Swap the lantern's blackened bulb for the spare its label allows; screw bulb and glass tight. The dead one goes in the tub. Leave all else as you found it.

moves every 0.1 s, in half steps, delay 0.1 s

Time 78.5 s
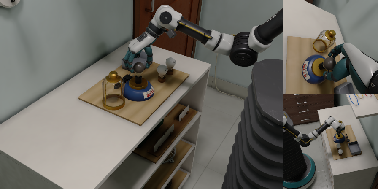C535 R501667531500600500403500475054t515513625i524581626m506581625r490540565l479539558e594634511

R500498498500606500500
R500498498500608500500
R500498498502610500500
R500498498502610498500
R499498496502606498500
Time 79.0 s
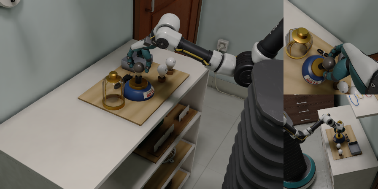C535 R501667531499600499424500565053t515513625i524581626m506581625r490540566l478539559e593642489

R499498496502608498500
R499498496501608496500
R499496496499608496500
R500496498500606498500
R500496498500608498500
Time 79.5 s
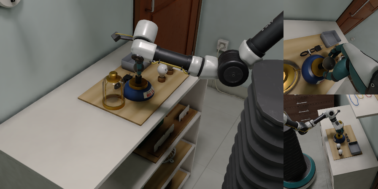C535 R501667531500600499511501599053t515513625i524581626m506581625r490540566l478539559e575635479

R502494498502606498500
R502494498502594498500
R502494498500586500500
R504494497500562500500
R504494497500530500500
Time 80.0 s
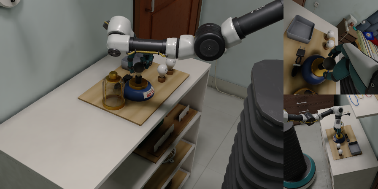C535 R501667531500600500582500557053t515513625i524581626m506581625r490540566l478539559e555615484

hold
hold
Rt500505500i500495500m500495500
hold
R502496500500498500500i500495500m500495500
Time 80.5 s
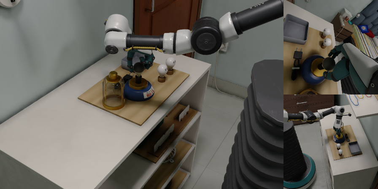C535 R501667531500600500586500551047t515516625i524578626m506577625r490540566l478539559e552610486

Rt500504500i500494500m500495500
Rt500504500i500494500m500495500
R504496497500494500500t500499500i500494500m500495500
R504496497500464500500t500503499i500497499m500499499
R502496498500432502500t501510498i499495498m500497498r500500499l500500499
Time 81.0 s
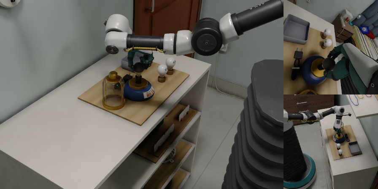C535 R501667531500600499583500555041t515516625i524573626m506572626r490540566l478539559e553611486

R501496496500412502500t501518497i499493498m500494498r500500497l501500497
R501496496502400500500t502519496i499491498m500492498
R502496498502394500500r500500497
R504496497500392500500t501517497i499490498r500500497l501501498
R504496497500394502500l501501498
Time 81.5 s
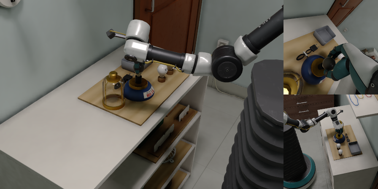C535 R501667531500600499514500599038t516520624i524573625m506573625r490540562l479539556e570631479

R502496498500394502500r500500497l500500498
R502496498500392500500r500500497l500500498
R502496498500392500500
R501496496500392502500t499516497i499489498r500501498l500501498
R501496496498394502500
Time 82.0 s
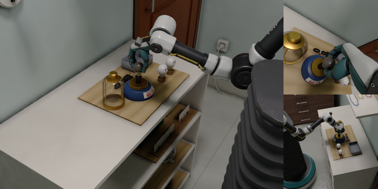C535 R501667531501600500426500567038t516520624i524573625m506573625r491540559l479540553e589641485

R503496495498392500500
R503496495498392500500t501516497m500491498r499501498l500501499
R504496497498392500500
R504496497498392498500
R504496497498392498500
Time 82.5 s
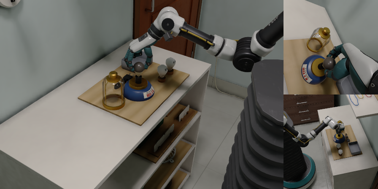C535 R501667531500600501402500478038t514521624i525574625m506574625r490541556l478541551e596637506

R504496497498392498500t503515497i498489498m500490497r500502499
R504496497498394498500
R504496497498398498500
R504496497498410498500
R504494497498426500500
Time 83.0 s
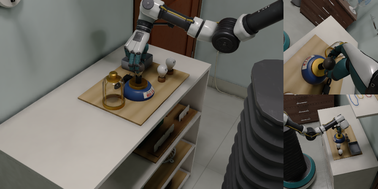C535 R501667531500600500467500406038t514520624i524573625m506573625r490543556l478541551e573619514

R504494497500438500500t504517497
R504496499500442500500
R506494497500458500500
R506494497500480500500
hold
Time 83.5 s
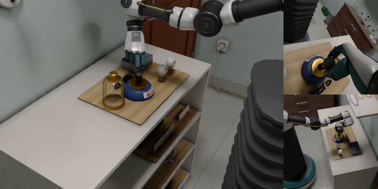C535 R501667531500600500508500400039t515519624i524572625m506572625r490543556l478541551e559605511

hold
Rt503516497i499491498m500492498
Rt501508499i499496499m500496499
Rt500499500i500501500m500501500
R506496497t500498500i500502500m500502500
R504498497500506500500t501496500i500504500m500504500
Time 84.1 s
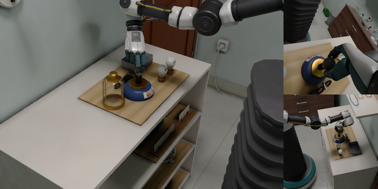C535 R501666531500600500509500400041t514518625i524574625m506574625r490543556l478541551e559605511

R504498497500524500500t501493500i500508500m500507500r500498502l500499502
R502496498502544500500t501495500i500506500m500507500r500499504l501497503
R504496497500556500500t500497500m500504500r500498507l500498505
R504496497500564500500r500499506
R504496497500580500500t500501500r500500504l500500502
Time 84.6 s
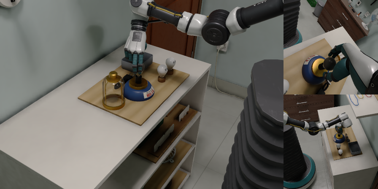C535 R501667532500600500476500403054t515512625i524581626m506581625r490541561l478539555e568615513

R501496496500594502500r500500502l501500502
R501496496500602502500r500500502
R501496496498604500500
R501496496498604500500r500500502l500500502
R499498496500606500500r500499501
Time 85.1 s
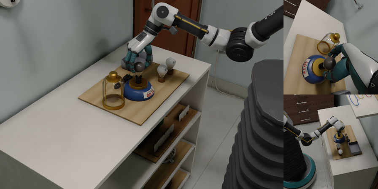C535 R502666531501600500411501455053t515513625i524581626m506581625r490541565l479539558e591631514

R499498496502606500500
R500498498502606500500
R500498498502606500500
R500498498502606500500
R501498496502608500500
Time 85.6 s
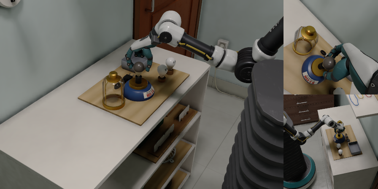C535 R501666531500600499416500555053t515513625i524581626m506581625r490540566l478539559e593642490

R501498496500608498500
R499498496500606498500
R500498498502604498500
R500496498501606496500
R499496496499606496500
